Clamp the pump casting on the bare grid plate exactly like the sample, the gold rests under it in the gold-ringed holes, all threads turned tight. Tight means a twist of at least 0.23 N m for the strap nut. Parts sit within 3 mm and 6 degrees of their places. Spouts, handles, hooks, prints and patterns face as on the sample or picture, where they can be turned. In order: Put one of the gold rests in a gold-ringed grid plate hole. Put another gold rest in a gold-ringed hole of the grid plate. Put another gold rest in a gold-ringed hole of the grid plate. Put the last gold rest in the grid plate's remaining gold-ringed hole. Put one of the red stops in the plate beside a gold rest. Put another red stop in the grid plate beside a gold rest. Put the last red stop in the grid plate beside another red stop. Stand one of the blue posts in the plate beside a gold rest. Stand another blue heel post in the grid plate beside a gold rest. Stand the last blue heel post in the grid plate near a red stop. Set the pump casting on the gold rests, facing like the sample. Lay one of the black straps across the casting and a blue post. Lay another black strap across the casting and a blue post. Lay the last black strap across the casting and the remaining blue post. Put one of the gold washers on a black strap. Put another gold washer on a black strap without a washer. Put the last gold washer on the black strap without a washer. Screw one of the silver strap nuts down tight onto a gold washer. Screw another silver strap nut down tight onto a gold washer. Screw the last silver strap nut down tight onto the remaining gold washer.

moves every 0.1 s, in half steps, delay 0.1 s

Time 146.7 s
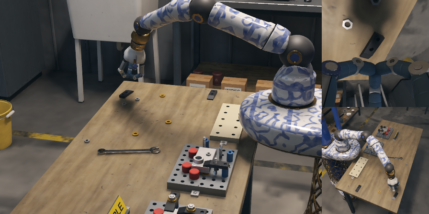C526 R463716759471593522418464545000t500492633i507504634m493503634e536629691

R488562519499512508500
R494534503499506506500
Rt500503498
Rm505498497
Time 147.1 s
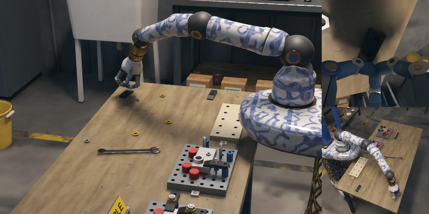C526 R460728765468592523425460554000t500492633i507504634m493503634e535642698

R500500498
hold
R498500500
R492508499
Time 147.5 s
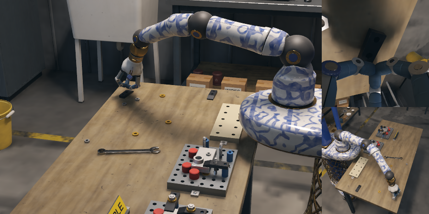C526 R460728765467592523426460554000t500492633i507504634m493503634e535642698

R488516497
R492520497502502500500
R498518500
R500516500500500500500
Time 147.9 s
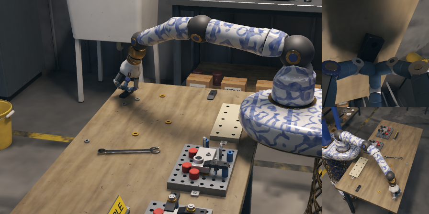C526 R458731765468592524426460554000t500492633i507504634m493503634e535646698

R502512500
R510508497t500503497i493496495m506498495e495494489
R523508495t500505496i490494492m509496492
R527506493t500506495i488493491m511495491
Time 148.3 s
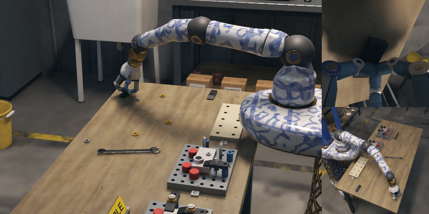C526 R459733765468592524426460554000t500493632i506504634m493504634e534646697

R527504491
R527504491t500504497i491495494m509497494
R527502491t500501499i495498497m505500497
R525498493
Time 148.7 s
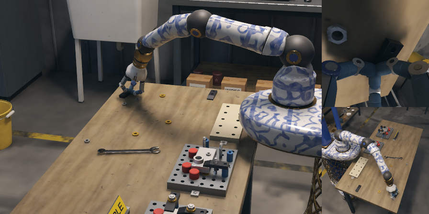C526 R465734763468591524426460554000t500493632i506504633m493503633e534639695

R527498491t500501499
R527498491
R527500493
R527500493
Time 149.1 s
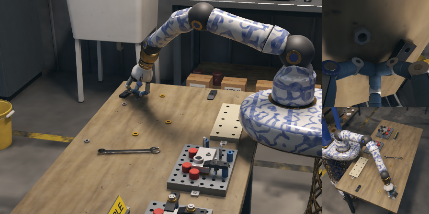C526 R471734761467591524426459554000t500492633i506504634m493503634e536633694

R525500493
R525500493
R525498491
R525498491
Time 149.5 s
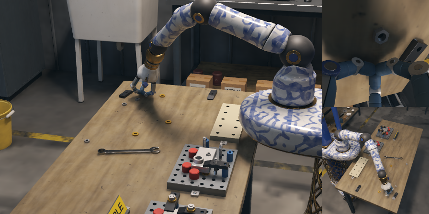C526 R476734760468591524426460554000t500492633i506504634m493503634e537627694

R525498491
R527500493
R525500495t500502499
R515500496
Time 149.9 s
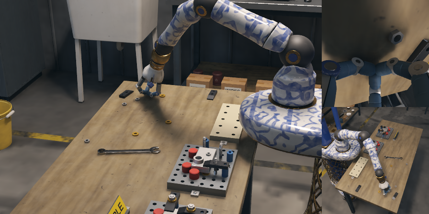C526 R482734758468591525426459554000t500492633i506504634m493503634e540622695

R504498499
R500494498
R500486500i496498497m505500497
R502480500t500496500i502501499m498503499
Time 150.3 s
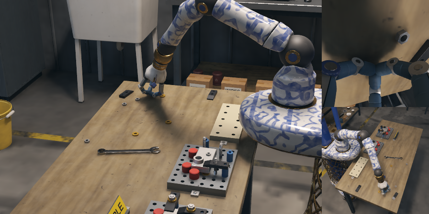C526 R484733758468592524426460554000t500492633i506504634m493503634e541620696

R500478500t500484501i513508500m487510500
R500486500t500477500i520512499m480514499
Rt500479501i519511500m481511500
R500500500
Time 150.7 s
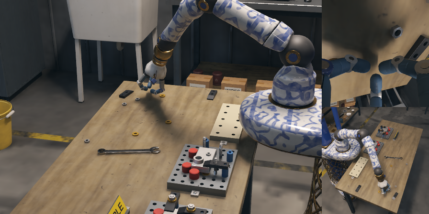C526 R484729758468592524426460554023t500479633i515510633m484511633e542618694

Rt500496501
R500498500t500499500
R500492500t500501499
R500486500m500499500
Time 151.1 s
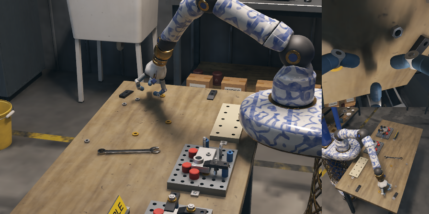C526 R484729758468592524426460554049t500467634i527516633m472517633e542618694

R500486500t500501499
R500488500
hold
hold
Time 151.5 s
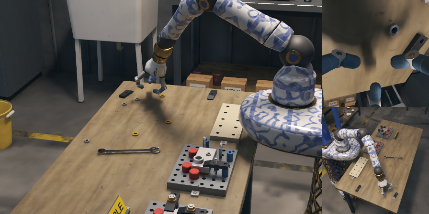C526 R484727758468592524426460554048t500468633i527516633m472516633e542616693

hold
Rt500504501i499499502m501499502
Rt500517507i497499510m503498510
Rt500536509i492498518m508495518
Rt500550502i491499519m508495520
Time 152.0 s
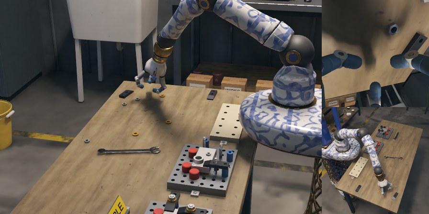C526 R484727758468592524426460554044t500473635i527516636m472516636e542616693

Rt500547492i488497513m510494513
Ri489496505m510494505
Rm508495500
Rt500503498i494496498m505496498
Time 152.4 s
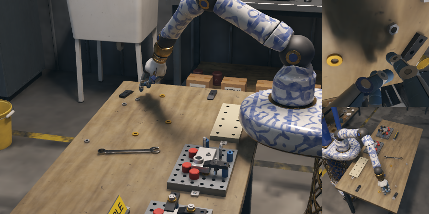C526 R484727758468592524426460554033t500526635i519516656m479512656e542616693

Rt500494504i492494491m509495491
Rt500485509i497495475m504498476
Rt500474513i501496460m501500460
Ri509502462m492505462
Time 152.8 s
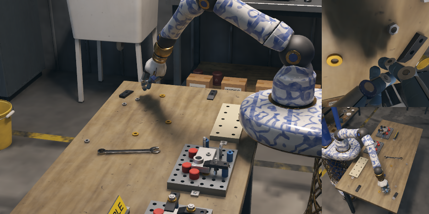C526 R484727758468592524426460554013t500524637i506507647m492504647e542616693

Rt500482508i507505473
Rt500489506i501504489m499503488
Rt500493502i503502497m498502497
Rt500495502i501501498m499501498
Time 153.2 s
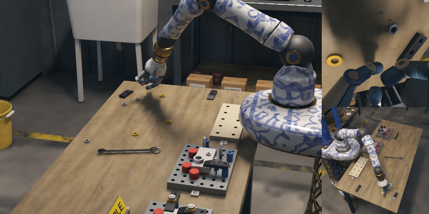C526 R484727758468592524426460554011t500505645i515509610m485508610e542616693

R500498500503484494500
R500496500510454483500
R500494502513436475500
R500496500513432475500e497510506
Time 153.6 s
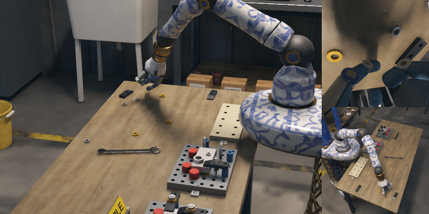C526 R484726758469593523416463540009t500500647i516510608m484509608e542616694

R500496500513432477500
R500496500511432477500
R500496500509434479500
R500498500509434479500
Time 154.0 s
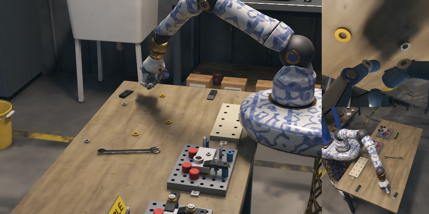C526 R484725758476595518403478488009t500500647i516510608m484509608e543618696

R500498500508432481500
R502496500506432483500
R502496500504432482500
R502498500504432482500
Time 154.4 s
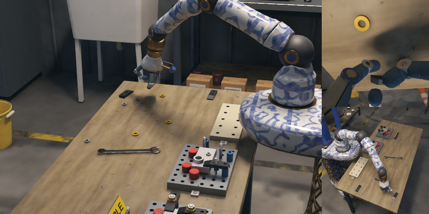C526 R484725757482598513420494440009t500500647i516510608m484509608e544620700

R500500500504432484500
R500500500502432484500
R502500500500432486500e500520514
R502500500499432488500
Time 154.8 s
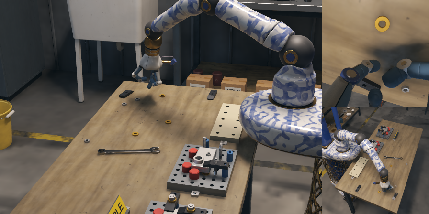C526 R485725757489599509461504408009t500500647i516510608m484509608e545624704

R502500498497432488500
R502502500497432488500
R500504502497430490500
R500504500495430489500
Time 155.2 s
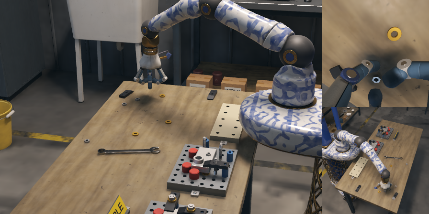C526 R485725757496600504513504401009t500500647i516510608m484509608e545628708

R500502500495448491500
R500500500498476498500
hold
hold
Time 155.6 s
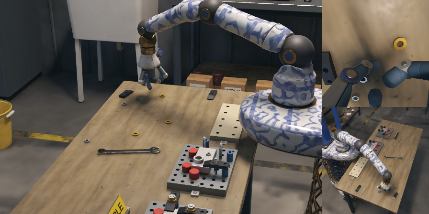C526 R486725757500600501549501413009t500500647i516510608m484509608e545633710

hold
R500508496498500500500
R503516492
R503522494
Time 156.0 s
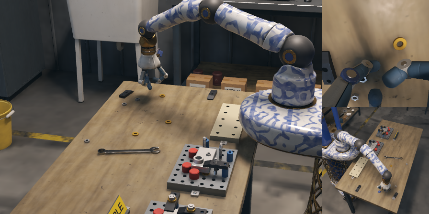C526 R486726757500600500549500413009t500500647i516510608m484509608e545633710

R500522496
R500518498
R500512502
R495506509
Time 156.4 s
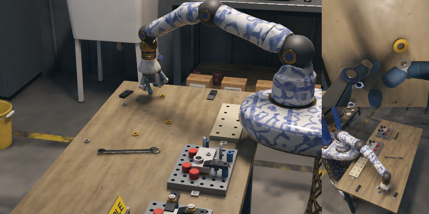C526 R486731756500600500549500413009t500500647i516510608m484509608e545635710

R490502517
R490502519
R492500517
R495500511
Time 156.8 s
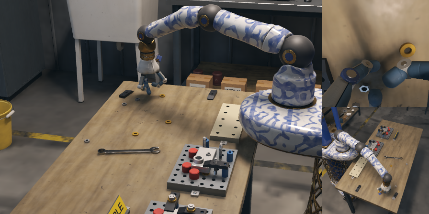C526 R484732759500600500549500413009t500500647i516510608m484509608e544641712

R498498504
R498492500
R500484500
R500470500
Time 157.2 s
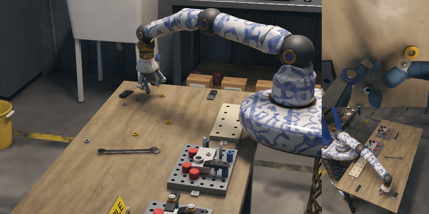C526 R484731760500600500549500413009t500500647i516510608m484509608e544644712

R500458500
R500452500
R500454500
R502472500
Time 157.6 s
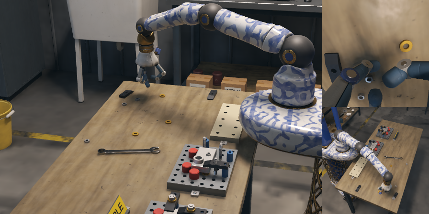C526 R483723760500600500549500413009t500500647i516510608m484509608e545638712

R500490500
hold
hold
Ri500500501m500500501
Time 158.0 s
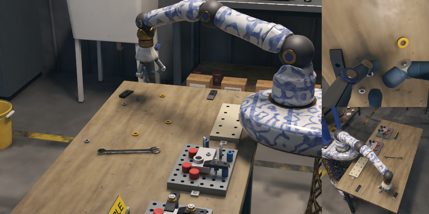C526 R483719760500600500549500413009t500500647i516510608m484509608e545636711

Rt500488504i503501511m497502511
Rt500461508i518510531m482510531
Rt500439505i540523538m460523538
Rt500434497i549528527m451528527
Rt500452492i536521510m464521510
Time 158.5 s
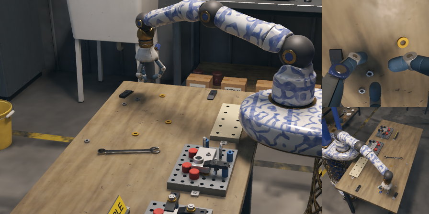C526 R483719760500600500549500413055t500466655i531518637m468518637e545636711

Ri521512499m479512499
Rt500491496m492505498
hold
Rt500503500i498499500m502499500
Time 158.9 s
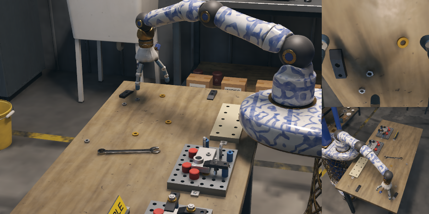C526 R483719760500600500549500413142t500419647i569540647m430540647e545636711

R500496500t500509500i492495500m507496500
R500492500t500514500i490494500m510494500
Ri491494499m509495499
Rt500507499i491495499m509495499
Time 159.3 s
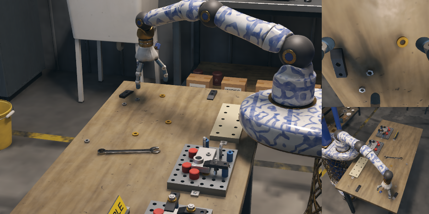C526 R483718760500600500549500413126t500430647i562536647m438536647e545636711

Rt500505500i490494500m509495500
Rt500504500i489494500m510494500
Rt500506500i489494500m511494500
Rt500507500i489494500m510494500
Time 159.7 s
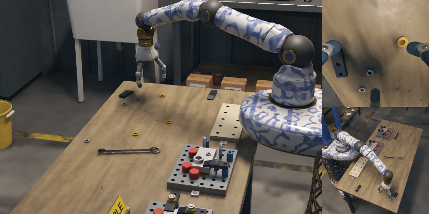C526 R483718760500600500549500413104t500436647i550529647m449529647e545636711

Rt500508500i489494500m510494500
Rt500508500i489494496m511494497
Rt500508500i490494492m510494494
Rt500509500i489494488m510494490 B502496500
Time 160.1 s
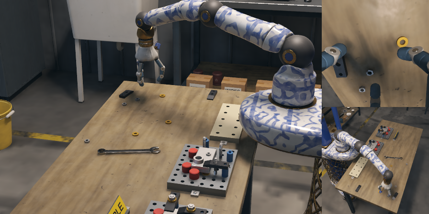C526 R483718760500600500549500413078t500446647i537521645m461522645e545636711

Rt500509500i496498494m507496491 B505491500
R500500502t500511494i497498494 B505490500
Rt500512490i498499496m503498495
Rt500512488
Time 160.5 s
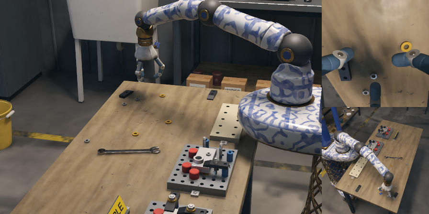C526 R483718764500600500549500413057t500458644i529517635m470517635e545636715

Rt500508495i497498498m504498497
Rt500498502i500499500m500500499
Rt500499500
Rt500502497i499500500m501500500
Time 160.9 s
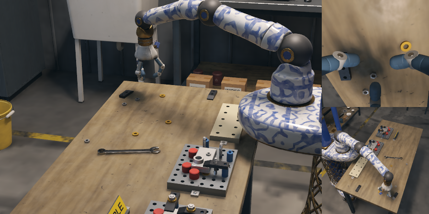C526 R483718764500600500549500413049t500465638i527515632m473515632e545636715

Rt500504497i495498498m505497498
Rt500501498i501501500m500500501
Rt500500498m499501500
Rt500500499m497502501
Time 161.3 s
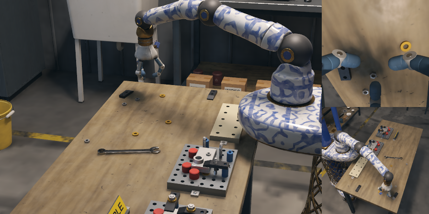C526 R483718764500600500549500413045t500468635i525515632m475515632e545636715

R500496500500506500500t500500499
R500488500500522500500t500500499
R500482498500542500500
R503484494502568500500
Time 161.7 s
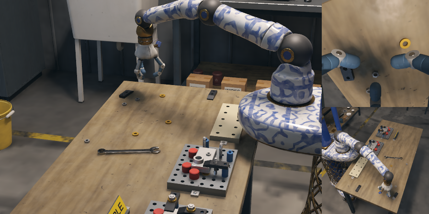C526 R483717764500600500539500408048t500468633i528516632m473516632e545635715

R503488492502586500500
R503492490500590500500
R503496488500592500500
R503500488500592500500
